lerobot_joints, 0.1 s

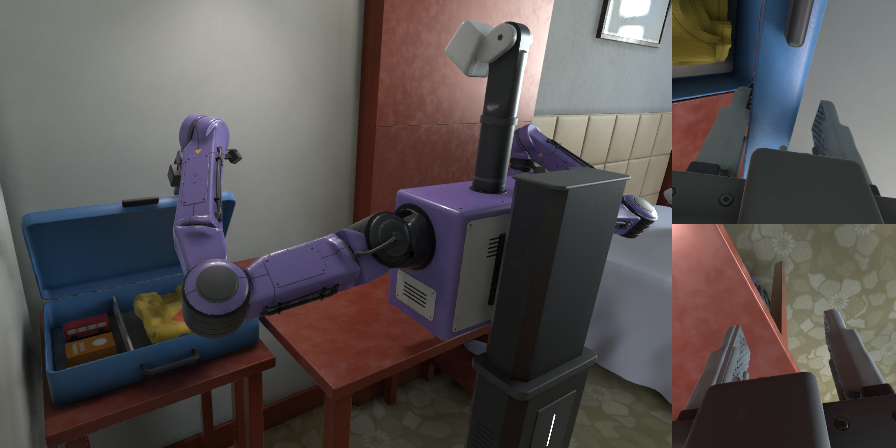R joints 123 109 86 128 -6 -164 106, 300 -450 232, 0 0 -100, -18 -98 0, 60. L joints 149 102 66 117 -68 -105 142, 466 485 317, 65 8 -75, 75 4 66, 50. Torso joints 620. Base. Camera -493 684 587, 80 -50 -32, -52 -85 4
{"right_j1.pos": 123.2, "right_j2.pos": 108.8, "right_j3.pos": 86.2, "right_j4.pos": 127.6, "right_j5.pos": -6.2, "right_j6.pos": -164.3, "right_j7.pos": 106.2, "right_grip.pos": 64, "left_j1.pos": 148.8, "left_j2.pos": 101.7, "left_j3.pos": 65.6, "left_j4.pos": 117.5, "left_j5.pos": -67.6, "left_j6.pos": -105.4, "left_j7.pos": 142.4, "left_grip.pos": 53, "t1.pos": 620.2, "forward.pos": 0.0, "left.pos": 0.0, "turn_left.pos": 0.0}

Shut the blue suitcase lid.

{"right_j1.pos": 123.3, "right_j2.pos": 108.8, "right_j3.pos": 86.1, "right_j4.pos": 127.6, "right_j5.pos": -6.3, "right_j6.pos": -164.3, "right_j7.pos": 106.2, "right_grip.pos": 64, "left_j1.pos": 149.4, "left_j2.pos": 110.7, "left_j3.pos": 67.2, "left_j4.pos": 121.4, "left_j5.pos": -66.3, "left_j6.pos": -105.4, "left_j7.pos": 137.8, "left_grip.pos": 53, "t1.pos": 620.3, "forward.pos": 0.1, "left.pos": 0.0, "turn_left.pos": 0.0}
